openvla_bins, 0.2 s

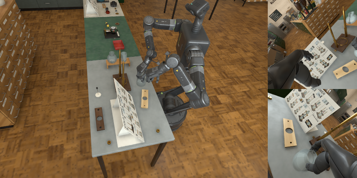R 71 -114 1432, -6 65 76, -74 48 -47, 41, tips 15 16 124, 23 72 126, 6 73 125, -9 40 59, -21 40 54. L 110 -55 1058, -6 65 76, 100 8 1, 76, tips 15 -1 124, 23 -92 126, 6 -92 125, -10 -40 66, -22 -39 60. Base. Camera 1101, 6 -65 -76

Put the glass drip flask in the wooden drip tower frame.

128 122 121 128 128 128 69 128 128 128 128 128 128 128 128 128 128 129 127 128 129 127 128 128 128 128 128 128 200 128 128 128 128 128 128 128 128 128 128 128 128 128 128 128 128 128 128
